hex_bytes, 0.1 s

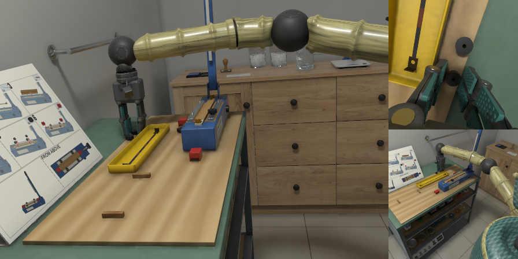R -214 323 1199, 0 100 0, -99 0 17, 31. Base. Camera 353, -3 28 96, 100 10 0

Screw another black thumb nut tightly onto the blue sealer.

802801806800800800E34800800800
